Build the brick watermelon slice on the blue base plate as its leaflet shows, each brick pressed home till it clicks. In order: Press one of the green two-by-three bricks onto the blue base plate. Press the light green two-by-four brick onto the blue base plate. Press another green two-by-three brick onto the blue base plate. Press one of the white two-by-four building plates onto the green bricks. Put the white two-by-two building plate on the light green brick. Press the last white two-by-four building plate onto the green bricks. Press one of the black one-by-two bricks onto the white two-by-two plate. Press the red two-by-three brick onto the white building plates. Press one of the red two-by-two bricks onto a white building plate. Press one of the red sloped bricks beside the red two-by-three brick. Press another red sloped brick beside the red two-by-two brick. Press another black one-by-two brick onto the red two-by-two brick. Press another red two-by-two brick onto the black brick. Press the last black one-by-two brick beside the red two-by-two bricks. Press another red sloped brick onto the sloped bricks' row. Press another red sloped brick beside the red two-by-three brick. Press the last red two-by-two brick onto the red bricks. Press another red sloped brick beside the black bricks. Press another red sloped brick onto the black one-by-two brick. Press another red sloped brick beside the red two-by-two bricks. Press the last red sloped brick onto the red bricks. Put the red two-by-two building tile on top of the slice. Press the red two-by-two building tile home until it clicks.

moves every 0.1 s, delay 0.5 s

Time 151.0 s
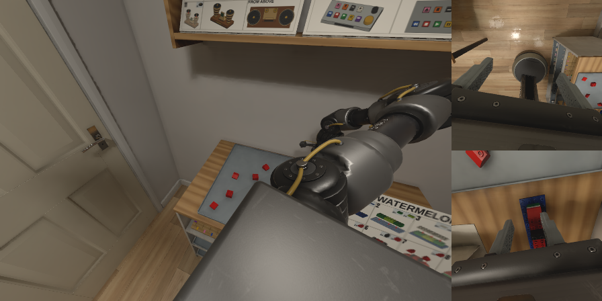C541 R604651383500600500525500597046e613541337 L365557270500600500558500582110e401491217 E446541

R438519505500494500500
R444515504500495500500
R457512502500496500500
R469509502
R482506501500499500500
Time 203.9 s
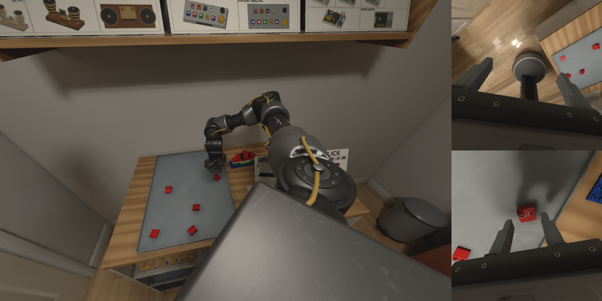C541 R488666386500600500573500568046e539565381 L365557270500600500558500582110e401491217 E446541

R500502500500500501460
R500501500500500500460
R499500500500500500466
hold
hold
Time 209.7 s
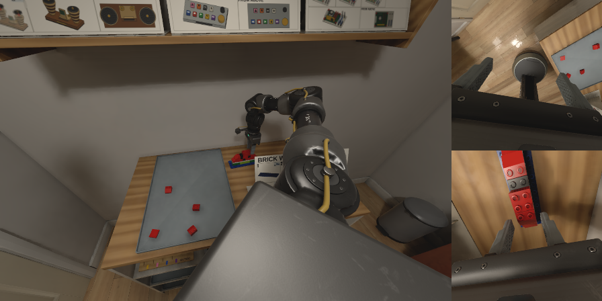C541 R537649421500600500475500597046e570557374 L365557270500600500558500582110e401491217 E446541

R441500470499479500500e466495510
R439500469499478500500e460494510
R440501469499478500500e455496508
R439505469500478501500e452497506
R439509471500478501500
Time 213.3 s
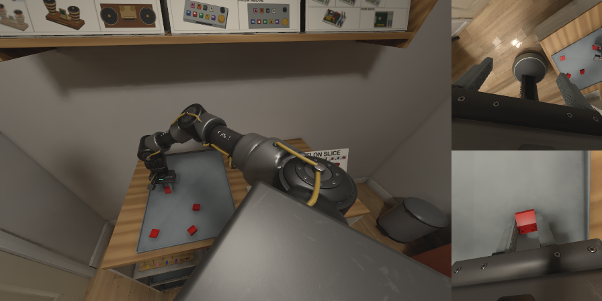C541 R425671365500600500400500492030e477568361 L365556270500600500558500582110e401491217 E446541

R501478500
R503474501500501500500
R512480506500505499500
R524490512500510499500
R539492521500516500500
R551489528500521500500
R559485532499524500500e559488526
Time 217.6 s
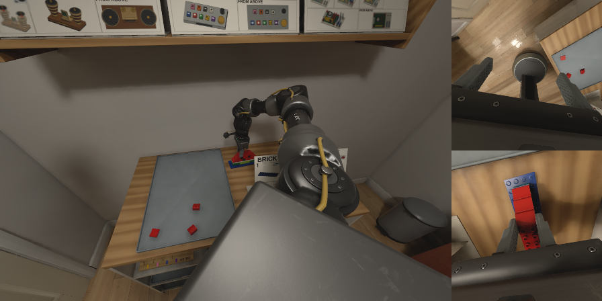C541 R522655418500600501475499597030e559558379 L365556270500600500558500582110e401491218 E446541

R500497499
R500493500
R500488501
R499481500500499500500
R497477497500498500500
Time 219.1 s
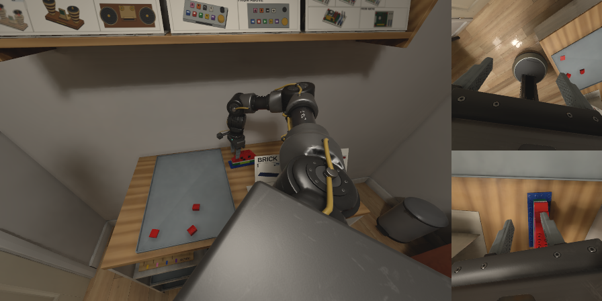C541 R509646400500600501449500586046e559554378 L365556270500600500558500582110e401491217 E446541

R460523446500473501500e443511501
R461521447500474500500
R464517452499476500500
R468514457499478500500
R476511468500484501500
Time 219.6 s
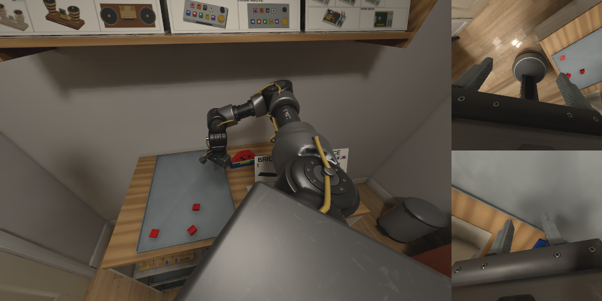C541 R488653372501600500414500551046e537556381 L365556270500600500558500582110e401491217 E446541

R483509477500489501500
R491505487500493500500
R496502494
R499501498
hold
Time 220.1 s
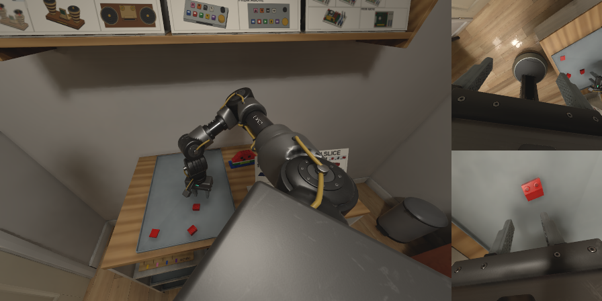C541 R469663347501600500400501508046e510563378 L365556270500600500558500582110e402491217 E446541

hold
hold
R500506501500499500500
R499512501
R500513501e500506500
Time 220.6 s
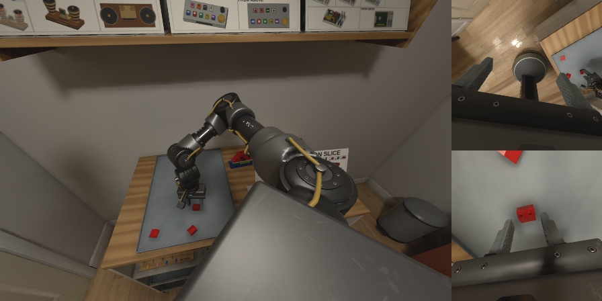C541 R466665342500600500400500500046e505565376 L365556270500600500558500582110e401491217 E446541

R500511501e499506499
R500508500e500504500
R500505499500500501460e500501500
R500502499500500501460
R500500499500500500460
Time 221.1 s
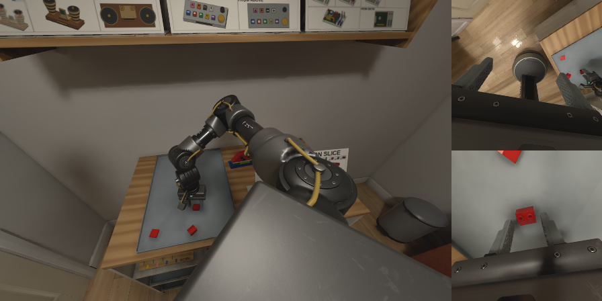C541 R466669342500600500400500499046e504567376 L365556270500600500558500582110e401491217 E446541

R500500499500500500463
hold
hold
hold
hold
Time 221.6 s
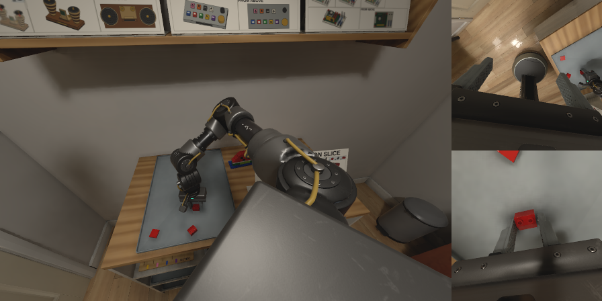C541 R466671342500600500400500499031e504568375 L365557270500600500558500582110e401491217 E446541

hold
R500493500
R500486500
R500479500
R502475502500501499500
R508480509500504499500
R516489517500509500500
R526491530500515500500
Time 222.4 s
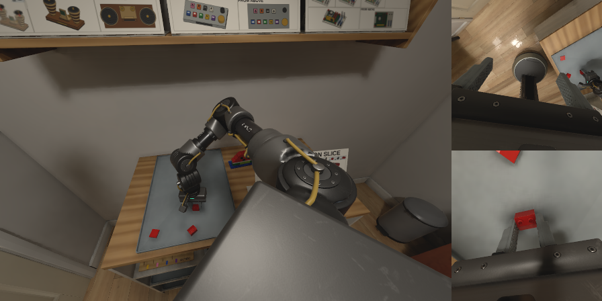C541 R466670342499600500400499499030e504567376 L365557270500600500558500582110e401491217 E446541

R536488541500520500500
R542484547500522500500
R544480550500524500500e566486503
R544477550500525500500e563486497
R545477551500525499500e558488494
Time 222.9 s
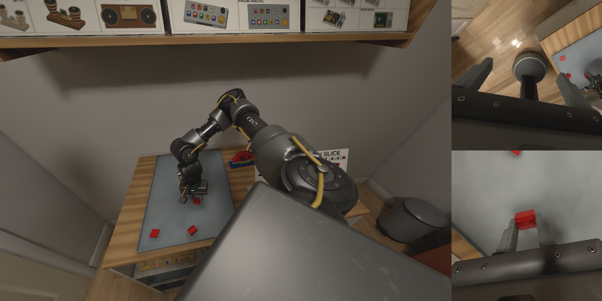C541 R470660347500600500400500509030e516560380 L365557270500600500558500582110e401491217 E446541

R545480550500525499500
R545482551500525500500
R544489550501525500500
R544494551501525499500
R542497550501524499500
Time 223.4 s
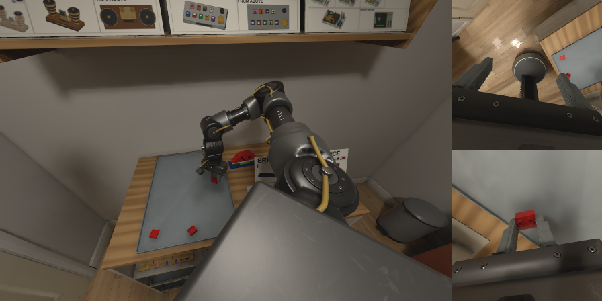C541 R492650373500600500413500550030e549554380 L365557270500600500558500582110e401491217 E446541

R541499548500523499500
R536502542501520499500
R530504535501517499500
R520507524501511499500
R511508515501506500500
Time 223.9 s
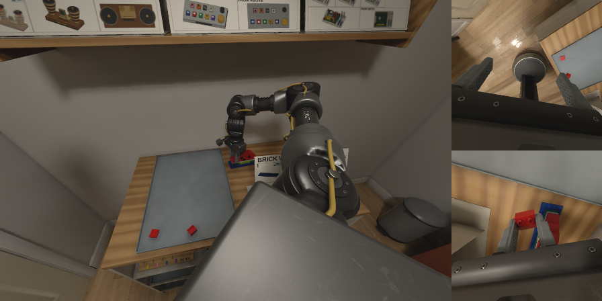C541 R516643400499600499445500584030e568555375 L365556270500600500558500582110e401491217 E446541

R505507508501503500500
R501503503
R500501500
hold
hold
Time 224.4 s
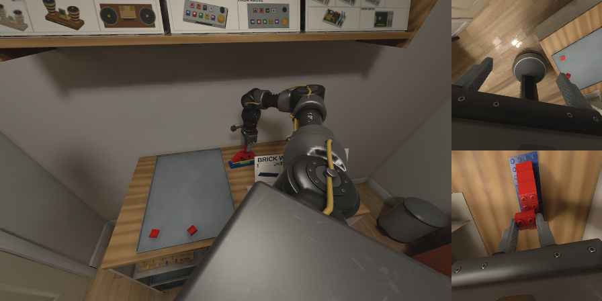C541 R532645418500600499473501596030e568556375 L365556270500600500558500582110e401491217 E446541

hold
R500503500
R500506499
R499505499
R499503500
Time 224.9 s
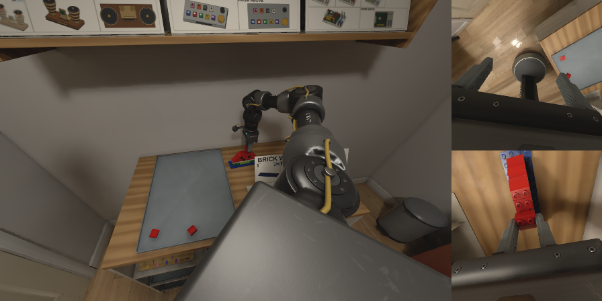C541 R533647420500600500474500597030e568557375 L365556270500600500558500582110e401491217 E446541

R500503500e498496501
R500504499e497497501 Le500500500
R499507499
R500512499
R500511500
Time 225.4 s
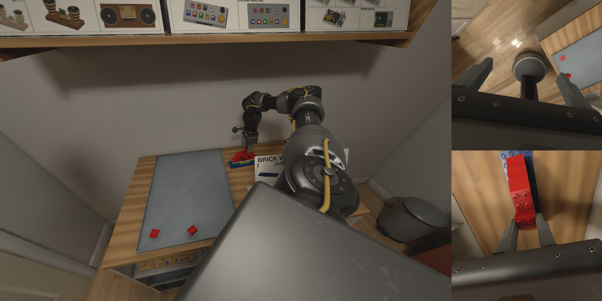C541 R533649420500600500474500597030e568557375 L365556270500600500558500582110e401491217 E446541

hold
hold
hold
R501504499
R501499499499500500516
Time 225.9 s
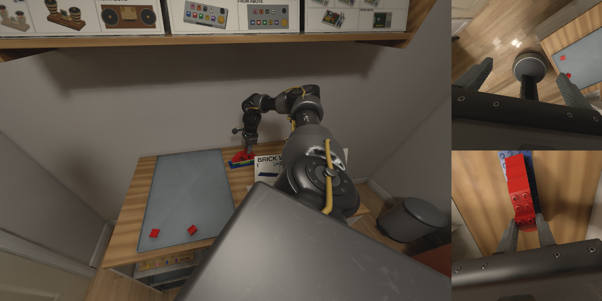C541 R533651421500600501475499597030e567557377 L365556270500600500558500582110e401491218 E446541

hold
R500500500
hold
R499497499
R499492500
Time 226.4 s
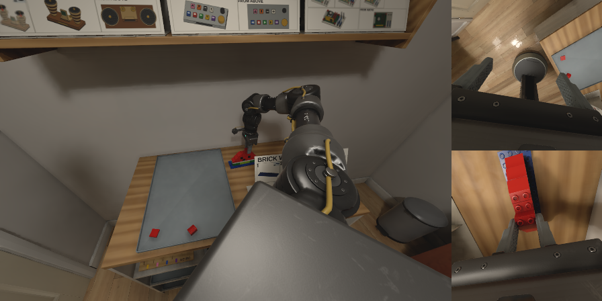C541 R533650420500600500475500597033e568557375 L365557270500600500558500582110e401491217 E446541

R500488500
R500482500
R498478497500498500500
R490483489500493500500
R481492480500487500500
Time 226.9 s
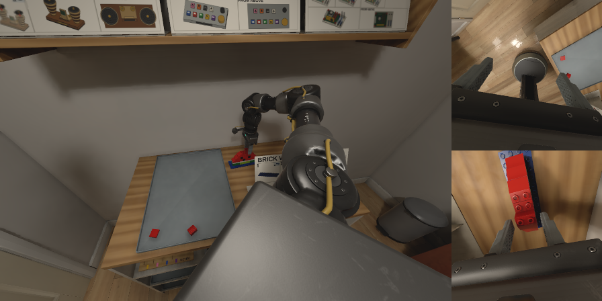C541 R533649420500600500475500597046e568556376 L365556270500600500558500582110e401491217 E446541

R470498469500480499500
R462500459500473500500
R457500452500469500500
R457501449499468500500e481494506
R457504446499467500500
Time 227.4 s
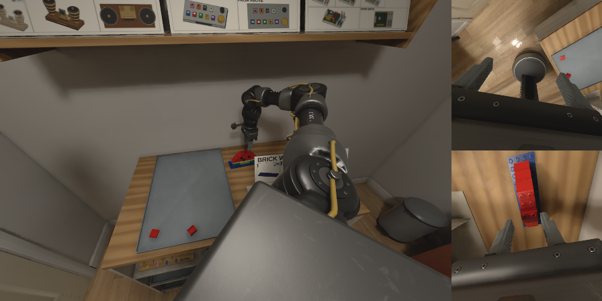C541 R529641415500600500465500594046e570555375 L365556270500600500558500582110e401491217 E446541

R459508446499468500500
R460513445499468500500
R461517445499468500500e456501510
R462520443499467500500e447504508
R464522442499467500500e441507505
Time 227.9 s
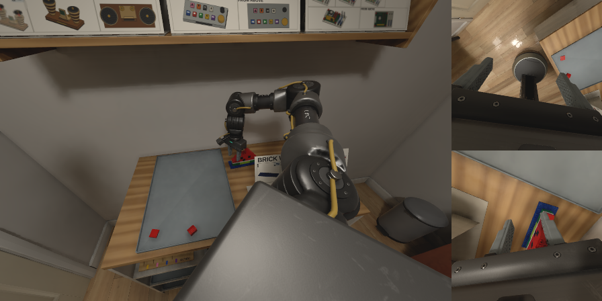C541 R507641390500600501421500561046e562553377 L365556270500600500558500582110e401491217 E446541

R465523441499467501500e436511501
R466522441500468501500
R469521441500469500500
R470519440499469500500
R473515444499471500500
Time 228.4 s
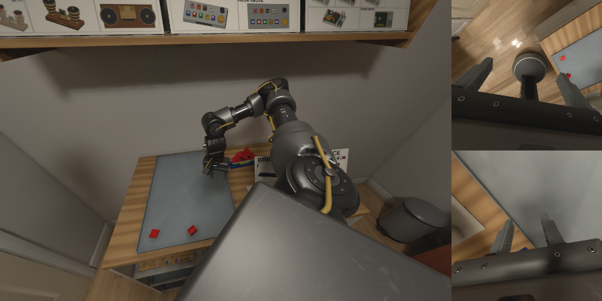C541 R487651360501600500400501505046e536554381 L365556270500600500558500582110e401491217 E446541

R477511450500474501500e442513475
R484508462500480501500
R489507472499485500500
R494505484499491500500
R497503494
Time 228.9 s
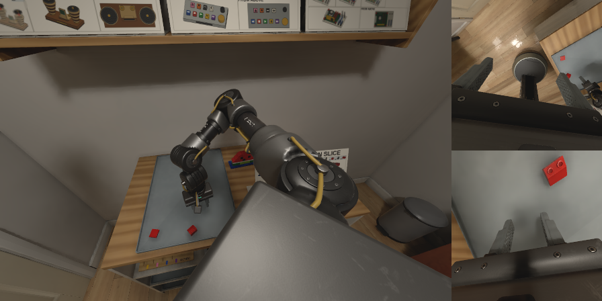C541 R470661329501600500414501449046e499564374 L365556270500600500558500582110e401491217 E446541

R499501498500499500500
hold
R500500500
hold
R500501500
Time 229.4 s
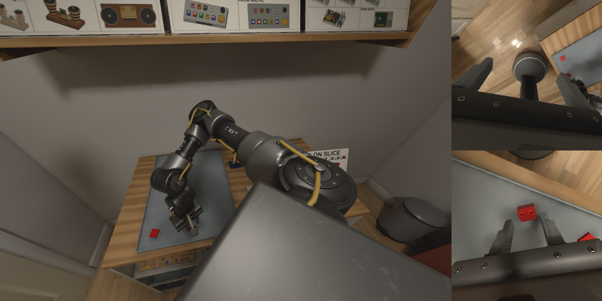C541 R465665316500600500429500430046e485568366 L365556270500600500558500582110e401491217 E446541

R500506500
R500512500500501500500
R500513500
R500511500
R500508500
